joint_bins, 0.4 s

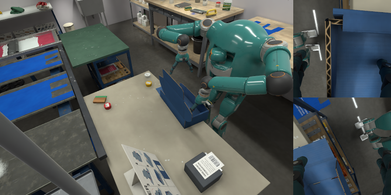R joints 77 60 -52 132 93 -101 -68, 323 -154 121, -2 -2 -100, -91 41 1, 126, tips 0 -75 145, 12 74 146, -12 74 146. L joints 97 57 -97 115 84 -63 -108, 412 135 10, 6 -4 -100, 99 -12 6, 126, tips 0 76 145, 12 -75 147, -12 -75 146. Torso joints 471. Base. Camera 979 591 817, -31 -65 -69, -86 50 -9

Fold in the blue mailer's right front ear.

143 115 104 144 126 140 69 254 128 128 128 128 128 128 128 128 128 129 129 128 129 128 128 128 239 128 128 128 128 128 128 128 128 128 127 128 128 128
